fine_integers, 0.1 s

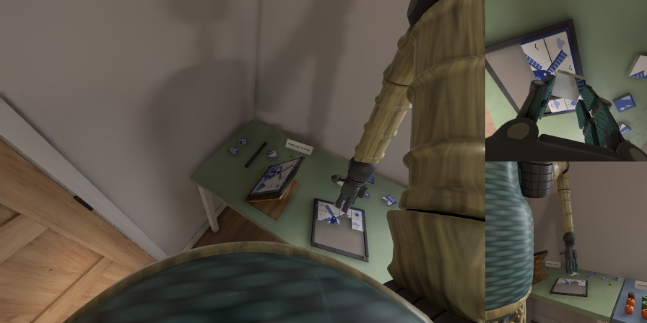R 485 -507 94, -12 -9 -99, 57 -82 0, 49. Camera 126 -10 883, 63 -8 -77, -12 -99 0
48504,-50734,9431,29443,9274,-2167,4902

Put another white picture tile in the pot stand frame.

44510,-50805,8887,27575,13571,-1895,4330
